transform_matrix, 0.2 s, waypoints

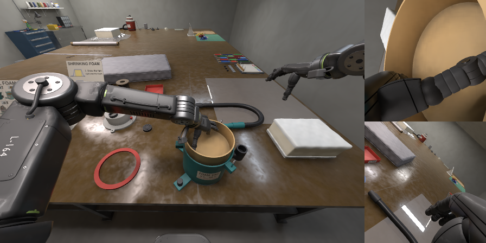R 546 -347 353, 25 6 -97, 94 20 26, 81, tips 13 -10 103, 18 89 104, 3 90 105, -11 90 102, -24 88 86. L 487 -66 180, 47 19 -86, -8 98 17, 81, tips 100 -5 46, 18 -87 105, 4 -125 89, -11 -115 86, -13 -29 52. Base. Head 0 43. Camera 137 -2 567, 73 0 -68, 0 -100 0
right matrix: -0.208 0.945 0.253 0.546 0.978 0.200 0.056 -0.347 0.002 0.259 -0.966 0.353; gripper: 0.081; thumb: 0.013 -0.010 0.103; index: 0.018 0.089 0.104; middle: 0.003 0.090 0.105; ring: -0.011 0.090 0.102; little: -0.024 0.088 0.086
left matrix: -0.881 -0.079 0.467 0.487 0.010 0.982 0.186 -0.066 -0.474 0.169 -0.864 0.180; gripper: 0.081; thumb: 0.100 -0.005 0.046; index: 0.018 -0.087 0.105; middle: 0.004 -0.125 0.089; ring: -0.011 -0.115 0.086; little: -0.013 -0.029 0.052
base: 0.000 0.000 0.000
head: 0.001 0.751

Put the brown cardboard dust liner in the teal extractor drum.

right matrix: -0.208 0.945 0.252 0.546 0.978 0.200 0.055 -0.347 0.001 0.258 -0.966 0.353; middle: 0.003 0.089 0.105
left matrix: -0.881 -0.079 0.466 0.486 0.015 0.981 0.195 -0.065 -0.473 0.178 -0.863 0.162; thumb: 0.099 0.006 0.037; ring: -0.023 -0.121 0.079; little: -0.013 -0.030 0.053
